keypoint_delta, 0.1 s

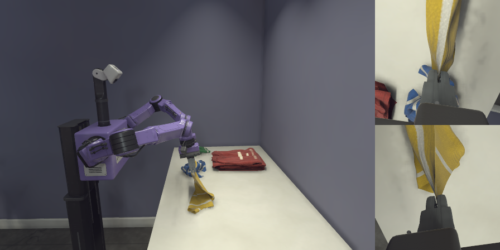R 12 458 1117, 16 99 0, 99 -16 -3, 2. L 6 478 1384, 17 99 -1, -98 17 2, 2. Base. Camera 1456, -1 21 98, 100 3 0

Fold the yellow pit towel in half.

R479447495514499499505498499 L485447495513498500504499501 B500500500
